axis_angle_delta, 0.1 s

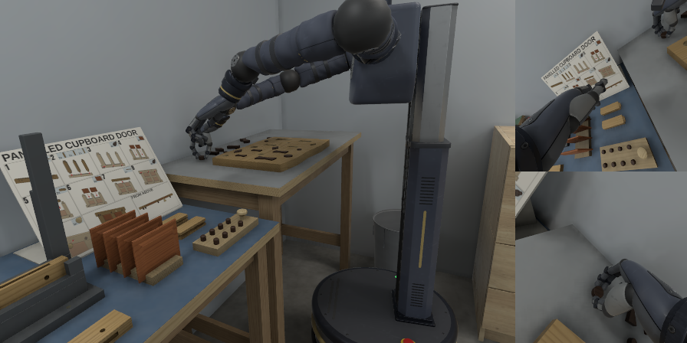R 682 65 864, 5 0 -100, 100 0 5, 18, tips 15 31 124, 24 63 125, 6 64 125, -9 41 58, -21 40 52. L 467 385 972, 0 0 -100, -100 0 0, 0, tips 64 -96 80, 23 -81 105, 5 -84 111, -13 -78 106, -32 -69 91. Base. Camera 92 1173 1133, 30 -91 -27, -95 -30 -5

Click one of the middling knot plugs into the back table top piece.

right position: -1.1 0.1 2.6; rotation: -0.30 0.50 -0.81 0.1; gripper: 0.3; thumb: 0.1 1.1 -0.3; index: -0.1 -0.6 -0.2; middle: 0.0 -0.5 -0.2; ring: -0.1 0.1 -0.1; little: 0.0 0.1 -0.1
left position: 0.0 0.0 0.0; thumb: -0.1 0.0 0.0; index: 0.0 0.0 0.0; middle: 0.0 0.0 0.0; ring: 0.0 0.0 0.0; little: 0.0 -0.1 0.1
base: 0.0 0.0 0.0
